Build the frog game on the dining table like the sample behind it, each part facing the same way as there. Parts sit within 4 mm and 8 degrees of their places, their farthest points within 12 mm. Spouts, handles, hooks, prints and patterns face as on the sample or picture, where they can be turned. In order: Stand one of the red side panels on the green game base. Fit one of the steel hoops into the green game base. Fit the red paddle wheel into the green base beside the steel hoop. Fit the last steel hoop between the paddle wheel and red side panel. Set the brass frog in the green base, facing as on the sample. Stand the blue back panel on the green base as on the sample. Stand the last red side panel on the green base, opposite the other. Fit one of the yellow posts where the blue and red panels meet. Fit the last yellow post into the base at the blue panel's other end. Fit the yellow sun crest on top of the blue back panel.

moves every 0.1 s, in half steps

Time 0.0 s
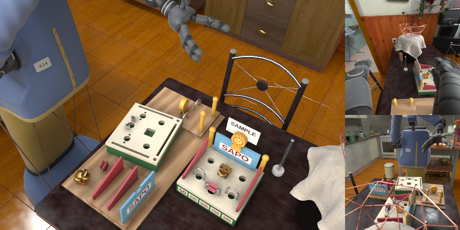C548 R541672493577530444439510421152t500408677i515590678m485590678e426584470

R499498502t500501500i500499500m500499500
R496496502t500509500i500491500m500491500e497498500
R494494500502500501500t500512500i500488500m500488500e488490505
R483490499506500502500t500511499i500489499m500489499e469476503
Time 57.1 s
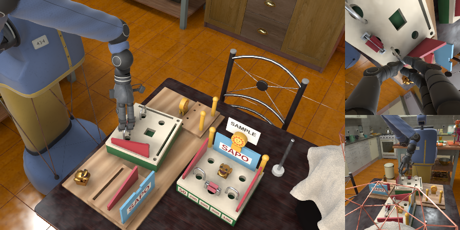C548 R463746455500592460536463414000t500491676i515511679m485504676e397601436

R499500502
R500504503
R500508503
hold
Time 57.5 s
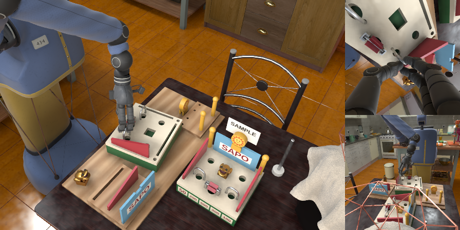C548 R463748455500592460536463414000t500491676i515511679m485504676e398602435

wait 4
Rt500505498i500491496m500498499
Rt500501500i500498500m500499500
Rt500499500i500501500m500501500
Rt500497500i500502500m500503500
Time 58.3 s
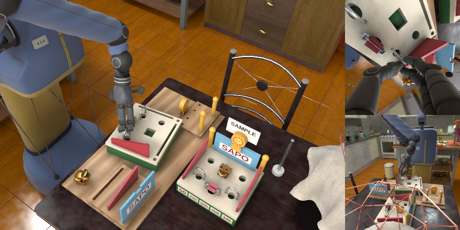C548 R463748455500592460536463414000t500490676i515512679m485504676e398602435

R500498503t500496500i500503499m500504500
R500496503t500493500i500505499m500507500
R500488503502500504500t500493500i500505499m500508501
R500482503504500511500i500503500m500507502
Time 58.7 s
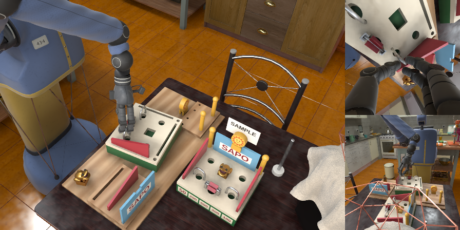C548 R463747455499592461536464414007t500484676i515517678m485511676e398601435

R502482501506500515500t500498500i500501500m500505502
R504484501507500516500i500499500m500503501
R504488498507500516500
R504490498506500515500m500502500
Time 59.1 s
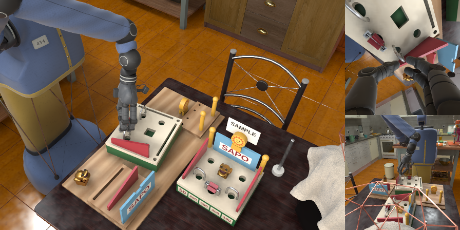C548 R463744455488593466540473412012t500481676i515517678m485516678e399601436

hold
hold
hold
hold
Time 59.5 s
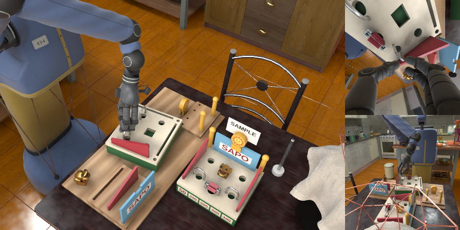C548 R464744454484593467541476412012t500481676i515517678m485517678e400602437

hold
Rt500504500i500496500m500496500
hold
Rt500504500i500495500
Rt500504500i500495500m500496500
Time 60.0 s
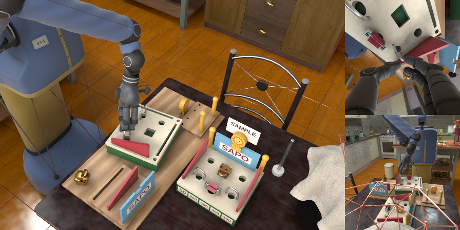C548 R464744454484593467541475412005t500485676i515513678m485514678e400602437

Rt500504500i500495500m500496500
Rt500504500i500495500m500496500
Rt500504500m500496500
Rt500501500i500499500m500499500
